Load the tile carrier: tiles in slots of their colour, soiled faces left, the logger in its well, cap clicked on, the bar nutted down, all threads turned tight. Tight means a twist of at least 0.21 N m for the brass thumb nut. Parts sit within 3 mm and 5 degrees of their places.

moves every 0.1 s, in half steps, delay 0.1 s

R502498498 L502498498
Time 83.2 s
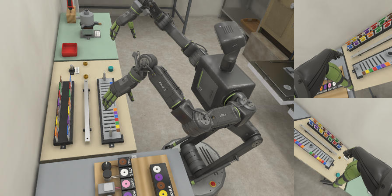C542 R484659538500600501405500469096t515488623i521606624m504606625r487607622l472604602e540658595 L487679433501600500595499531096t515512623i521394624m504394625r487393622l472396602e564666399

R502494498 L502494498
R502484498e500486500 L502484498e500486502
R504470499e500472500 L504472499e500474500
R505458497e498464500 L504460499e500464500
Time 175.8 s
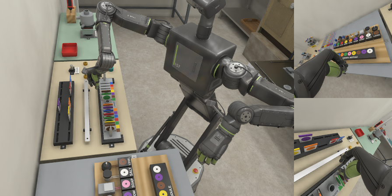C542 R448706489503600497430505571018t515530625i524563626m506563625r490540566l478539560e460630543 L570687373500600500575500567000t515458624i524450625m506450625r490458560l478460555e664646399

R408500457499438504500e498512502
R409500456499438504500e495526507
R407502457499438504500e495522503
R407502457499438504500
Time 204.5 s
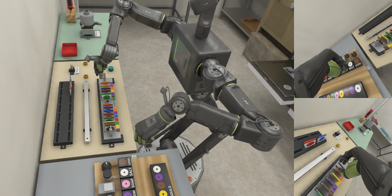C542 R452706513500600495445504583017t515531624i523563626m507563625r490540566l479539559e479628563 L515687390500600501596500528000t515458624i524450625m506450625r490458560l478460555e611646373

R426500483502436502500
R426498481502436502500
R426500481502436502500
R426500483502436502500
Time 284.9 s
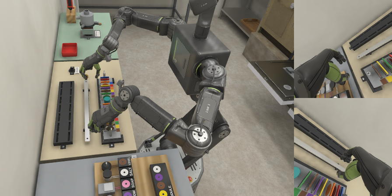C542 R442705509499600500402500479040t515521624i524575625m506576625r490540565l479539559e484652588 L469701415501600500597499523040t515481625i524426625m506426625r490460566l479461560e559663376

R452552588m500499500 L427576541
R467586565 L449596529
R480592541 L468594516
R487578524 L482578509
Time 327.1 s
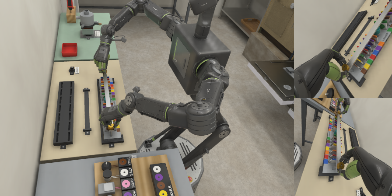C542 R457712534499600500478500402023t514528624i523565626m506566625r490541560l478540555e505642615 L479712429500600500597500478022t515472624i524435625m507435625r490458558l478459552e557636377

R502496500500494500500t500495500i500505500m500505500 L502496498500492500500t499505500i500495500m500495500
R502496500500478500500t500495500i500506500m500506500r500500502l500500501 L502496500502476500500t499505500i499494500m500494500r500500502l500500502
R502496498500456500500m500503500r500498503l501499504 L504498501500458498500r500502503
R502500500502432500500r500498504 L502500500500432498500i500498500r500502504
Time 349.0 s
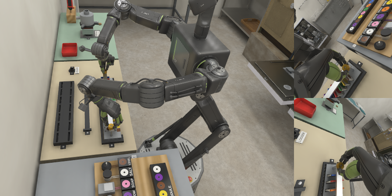C542 R457712534499600500532500595020t516529624i524564625m506564625r490542556l478542551e479637573 L479712430500600501405500531021t516471624i524435625m506436625r490459556l478459551e518640409

R504498501498610500500e502518513 L504500499498612502500m500503499r500499499e509466496
R504500501498612500500t500510498i499495499m500495498 L502500498500612500500t498494498i499503499
R502500500500610500500t500510497i499496499 L502500498500612500500
R502500498500610500500t502509498i499497500m500496499 L502500498500612502500
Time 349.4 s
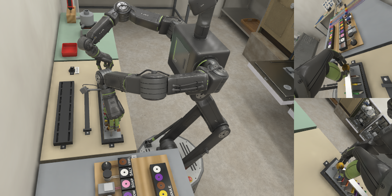C542 R457712534499600500592501539021t514528624i524563625m507564625r490543556l478542551e480641576 L479712430501600501460499592021t516471624i524434625m506435625r490457556l478458550e520633408

R502500498498610500500t504507499i499498500 L502500498500610502500t498492498i499505499m500504499
R502500500498610500500 L502500498500610500500t498490498i499506499m500504499
R502500500498610500500t505505499i499498499m499497499r500500501 L502500498500610500500t498493498i500504499m500503499r499500501l500500501
R502500502500612502500t505503499i500499499r500499501l501500501 L502502498500610500500t498497499i500502499m500501499r500500502l500501502e575518421
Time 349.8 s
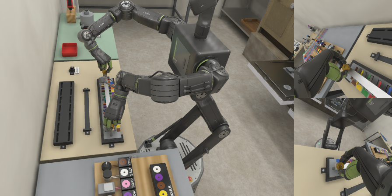C542 R458712534500600500591500458021t512528624i524564626m507564626r490543556l478542551e485643590 L479712429501600500542499591019t516470624i523435625m506436625r490457555l478458550e530627398

R502500502500612502500t505502500m500498499r500499502l501499502 L502502498500612500500r500501503
R500498500498608502500t504504500r500499503l501499502 L502502498500610500500t497497499m501501500l501501502
R500498500498596502500t501507499i499497500m500494498 L502502498502596500500r500501502e579534442
R502498500498582502500t501511497i499496499m499493497r500500499 L502502498502582500500l501500502e564550454
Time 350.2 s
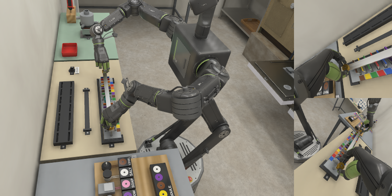C542 R458712534500600501529501404022t516528624i524564625m507566626r490542558l479541553e498643608 L479712429501600499596499529019t516470623i524435625m506436624r490458558l478459553e546630383

R500496500500562502500t501508497r500501498l500501499 L503504496502562502500i500502500r500500502
R500496500500544502500t502506498i499497499m499494498l500501498 L502502498502542502500m500502500
R502496500498524502500t503505499 L502502500502522500500
Rt503509498m500494498r500500499
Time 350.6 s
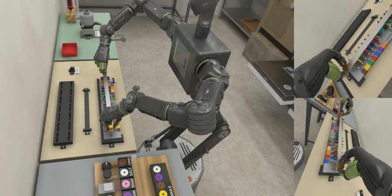C542 R458712534499600500480500402021t514528624i524564625m506565625r490543557l478541552e505641615 L479712429499600500598501480018t515469623i524436625m506436625r490458560l479459554e556635377

Rt504510498i499496499m500493498
hold
Rt503507498i499497499m500495498 Lt499498500i500501500m500501500
Rt501502499i500499499m500498499 Lt500499500
R502496500t500499500i500501500m500501500 L504502501t500501500i500499500m500499500
R500496500502496500500t500497500i500503500m500503500 L504504501t500503500i500496500m500496500
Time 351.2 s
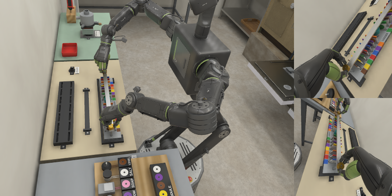C542 R458712534499600500477499403022t514528623i524564625m506566626r490543557l478541551e506641615 L479712429499600500597501477018t515470623i524436625m506437625r490458561l479459555e557635377

R500496502502488500500t500495500i500505500m500505499 Lt500505500i500494500m500494500
R502496502500470500500t500494500i500507500m500506499r500499502l500499501 Lt500508500i500494500m500491500r500500502l500500502
R502498500500448500500t501497501i500505501m500504500r500498507l501498506 L502500498500500498500t500507500m500492500l500502503
R502500500502424500500i500502500 Lt500503501m500497500
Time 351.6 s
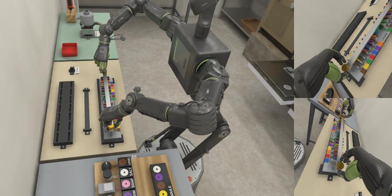C542 R457712535499600500494500400033t514523624i524571625m506571625r490542558l478541552e504642614 L479713430500600500597500477032t515476623i524430625m506429625r490458562l479460556e557635377

R502500498502404500500t501500500r500499503l500499503 Lt500501501r500500502l500501503
R503498496500392500500r500500502l500500502
R502498498500388500500t500499500r500500502l500500502 Li500499500r500500502
R502500498502388500500 Lr500501501
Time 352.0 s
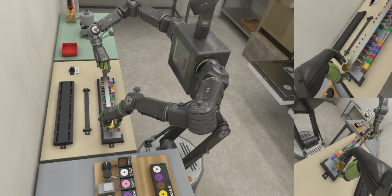C542 R457712535499600499563500422035t515522624i524571625m506572626r490540564l479539558e493644603 L479713429500600500597500477035t515478624i524429625m506427625r490458564l478461559e556635377

R502500498502386500500r500500502l500500502e447498408
R502498500502386500500l500500501 Lr500501501
R502498500502388502500
R504500501502388502500
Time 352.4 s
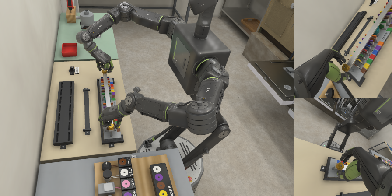C542 R457712534500600499600500497036t515521624i524571625m506572626r490540566l478539560e483644585 L479713429500600500597500477036t515478624i524428625m506427625r490459565l478461559e557635377

R502498502504386503500e484484446
R502498502504386503500e490470455 L502498502
R502498500502388502500e496460467
R502498500500388500500
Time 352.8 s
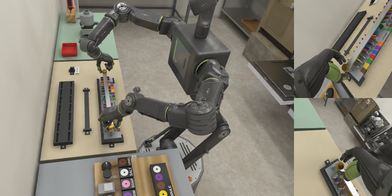C542 R458712534499600500567501574036t515521624i524571625m506572626r490540566l478539560e479641574 L479713429500600500597500477036t515478624i524428625m506428625r490460566l478461559e557635377

R502498502502388500500
R502498502502388500500e508472510
R502498502500388500500
R504498503500388500500
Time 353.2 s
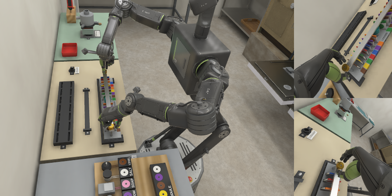C542 R457712534500600500487500599036t515521624i524571625m506572626r490540566l479539560e480634574 L479713429500600500597500477036t515478624i524428625m506427625r490460566l478461559e556635377

R504498501500388500500
R502498500500388500500e532502578
R502500500500388502500e542530598
R502500502500390502500
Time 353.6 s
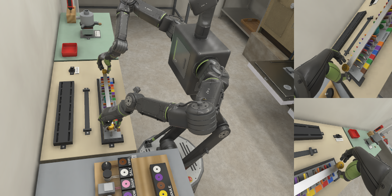C542 R458712534500600501417500555036t515521624i524571625m506572626r490540566l479539560e486631587 L479713429500600500597500477036t515478624i524428625m506427625r490460566l478461559e556635377

R501498504500390502500
R502496502500396502500
R500498502500402500500
R498498502500414500500
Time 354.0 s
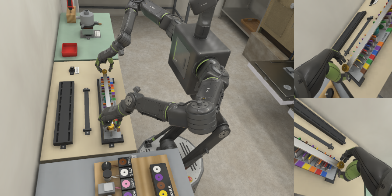C542 R458712535500600501403500477036t515521624i524571625m506572626r490540566l479539560e499636608 L479713430500600500597500477036t515478624i524428625m506427625r490460566l478461559e556635377

R498498502498432502500e538528536
R498498502498452502500e524532523
R500498502500472502500
R502496500500488500500
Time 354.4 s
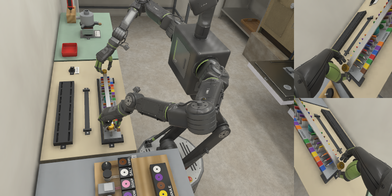C542 R458712535499600501423500436036t515521624i524571625m506572626r490540566l479539560e507641617 L479713430500600500597500477036t515478624i524428625m506428625r490460566l478461559e556635377

hold
R502498500500500500500
hold
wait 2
R502500498t500506500i500495500m500494500 L504500499t500495500i500505500m500505500
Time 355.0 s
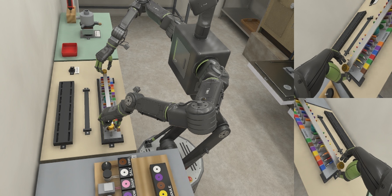C542 R458712535499600500425500433036t515521624i524571625m506572626r490540566l479539560e508642617 L479713429500600500597500477036t515478624i524428625m506427625r490460566l478461559e556635377

R502504498t500504499i500498500m500498499 L504502499500498500500i500509500m500509500
R502504498t501516496i499493499m500492497r500500498l500500498 Li500504500m500504500
R502504500t500503500i500496500m500495500r499500500l501500500 L502500500t500496500i500504500
R502502500t500495501m500497501r500500501 Lt500496500i500499500m500499500
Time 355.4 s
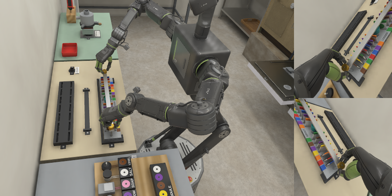C542 R458713534499600501425500433023t515529623i523567625m506567624r490540565l478539559e508642617 L479713429500600500597500478026t515474624i524434625m506433625r490460566l478461559e556636377

R502502500t501508498i500497499m500498499r500500501 Li499501500m500502500
Rt503524492i498490497m500490495r500500497l500500498 L502500498t501488496i499507498m500507498r500500498l501500498
R502500500500504500500t504537483i497483494m499484492 L502502498t502478491i498513496m500513495r500500497
R502498500500506500500t504535484m499484493r500500497l501500497 Lt502475490i498514495m500513494l501499497
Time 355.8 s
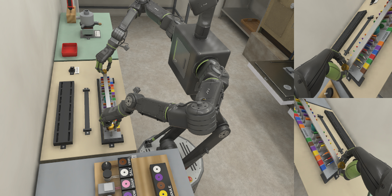C542 R458714534499600500425500434020t516530623i523565624m506566624r490540564l479539558e507642617 L480713429500600500597500478021t516470624i524434625m506434625r490460565l479461558e556636377

R500498500500510500500t504535484i498482493m499482492r500500497l501500497 L502504500t502476491i498514496m500513495r500500497
R500498500500524500500m500481492 L502504500t502476491i498515496r500500497l501500498
R500498500500538500500r500500497l500500498 L502506500i498514496l500500498
R500500500500550500500i497483494r500500497l500500498 Lt501477492i498513496m499512496r500500497l500500498
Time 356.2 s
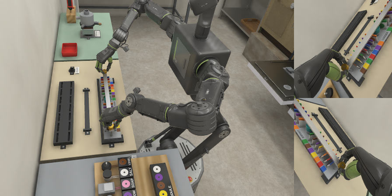C542 R458714534499600500417500444018t514531623i525563624m506566624r490540561l479539555e507643616 L479714429500600500598500478019t516469623i524435625m506435624r490460561l479460555e556636377

R500500500500560500500 Lt501479493i498511497m499510497l500500498
R500500500500564500500t507534484i496485495r500501498l500501498 Lt501481494i498510497m500509497r500499497l500499498
R500500502500562500500t509533485i496487495m498481492r500501498 Lt501483494i498509497m500508497l500499498
R500500502500554498500t511532486m498482492 Lt501484495r499499498
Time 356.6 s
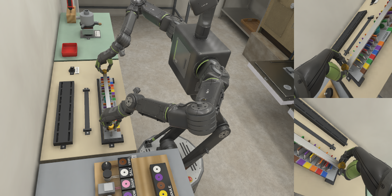C542 R458714534499600500401499485018t509531623i525562624m507566625r490541558l479540553e500643611 L479714429500600501597500478020t516470624i524436625m506435624r491459558l479460553e556636377

R502500502500546498500t512530487r500501499l500501499 Lt500485496i499508498m500507498r499499499l500499499
R501500504500528500500t513530488i497488496m499483493 Lt500483495i499509498m500508498l500499499
Rt514529488r499501499l500501499 Lt501482494m500508497r500499499
Lr500499499
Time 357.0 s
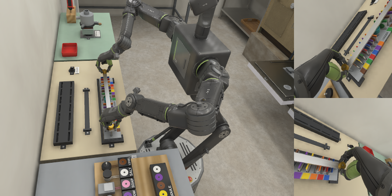C542 R458714533499600500401499511018t509531623i524562624m506566625r490542557l478541551e494643604 L479714429500600501597500478020t516470624i524436625m506436625r490458556l478458551e556636377

Rt515528488r499501499
Rt511522492i498491497m500487495
R501498504t504508498i499497499m500496499
Rt499499500i500501500m500501500r500499500
R501496504500498498500t499497500i500503500m499503500
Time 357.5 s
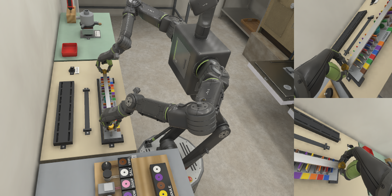C542 R458714534499600500401499511019t510531623i525562624m506567625r489542556l478542551e494643604 L479714429500600501597500478020t516470624i524436625m506435624r490457556l478458551e556636377

R501496504500490498500t500496500i500505500m500505500
R501496504500474500500t503492500i499507500m500507500r501498503l501498504
R502496502500456500500t505493501i499508500m500502500r500499506l500499503
R502496500500434500500t504496501i499504501r500499505l500498506e543498541
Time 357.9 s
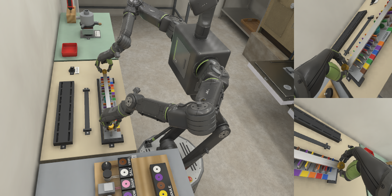C542 R457713534499600500400499502030t510525623i525568625m506572625r490541557l478541552e497643607 L479714429500600501597500478020t516470624i524436625m506436624r490457556l478458551e556636377

R502496500500418500500t503499501
R502494500500424500500r500501504l501499504
R502494500500442502500
R500494498498464502500r500500502l501500502
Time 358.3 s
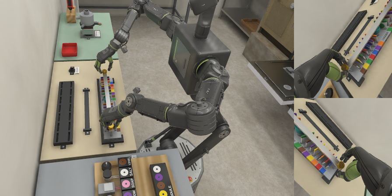C542 R458713535500600501413500450036t514521624i524572626m506572625r490540563l478539558e506643616 L479714429500600500598500478020t516470624i524436625m506435624r490457556l478458551e556636377

R500496498498482500500r500500502
hold
R502496500
Lt500482495i498509497r500499500
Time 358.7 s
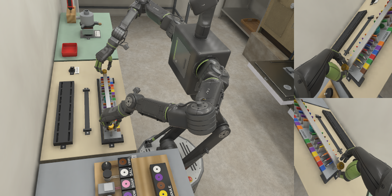C542 R457712534500600500423500436036t515521624i524572626m506572625r490540566l479539560e508643617 L479714429500600500598500478020t516470624i524436625m506435624r490457556l478458551e556636377

hold
Rt500505500i500495500m500496500
R502502498t501505500 L504506499
R502506498t501515497i499492498m500494498r500500498l500501498
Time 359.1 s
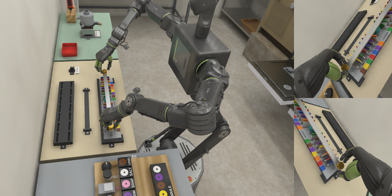C542 R457712535500600500423500436031t515524624i524569626m506570625r490540566l479539560e508643617 L479714429500600500598500478020t515470624i524436625m506436624r490457556l478458551e556636377

R502506500t500504500i500494500m500496500r500499500l500501500
R502504500t500497501i500498500r500500501l500500501
R502504500t501511497i499495499m500496499r500500499l500499500
R502504500t503528489i498488495m500490495r500500497l500500497 Lt500483495m500507498
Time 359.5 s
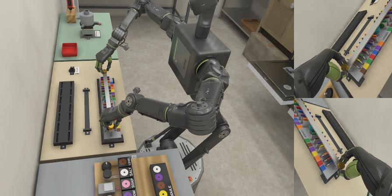C542 R457713534499600500423499436023t515527624i524565626m506566625r490540566l479539560e508643617 L479714429500600500598500478020t515470624i524436625m506435624r490457556l478458551e556636377

Rt504538482i497481493m500484492l501500497
R502502498502502500500t504536483r500500497l501501497
R502500498502506500500t504536483i497480493m499483493r500500497l501501498
R502500498500510500500l500500498
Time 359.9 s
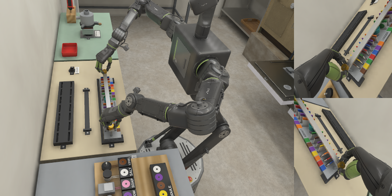C542 R458714535499600500422500437019t515531623i523564625m506565624r490540562l479540556e507643617 L479714429500600500598500478020t515470624i524436625m506435625r490457556l478458551e556636377

R502502500500520500500r500500497l500500498
R502502500500530500500t505535484i498482493l500500498
R500502500500540500500t506534484m500484493r500501497l500501498
R500502502500548498500t507532486i498483494l500501498e474496477
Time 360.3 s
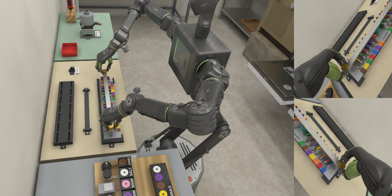C542 R458714534499600500413499451018t512531623i523563625m505565624r490540559l479540554e506644616 L479714429500600500598500478020t515470624i524436625m506435625r490457556l478458551e556636377

R500500502500550498500t509531487i498485495m500485494l500501498
R500500502502550500500t511530487r500501499
R499502504502548500500t513529488i497488496l500501499
R499500504500540500500t515528489i497489496r499501499
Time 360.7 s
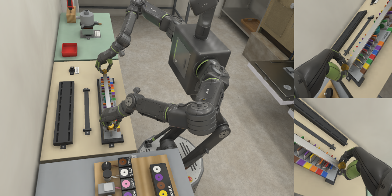C542 R458714534499600500401499484017t507532623i525561624m505566624r490541557l478541551e500643611 L479714429500600501597500478020t515470624i524436625m506435625r490457556l478458551e556636377

R501500504500526500500t516527489i497490496m500485494r499501499
Rt517527490r500501499
Rt518526490r500501499
hold
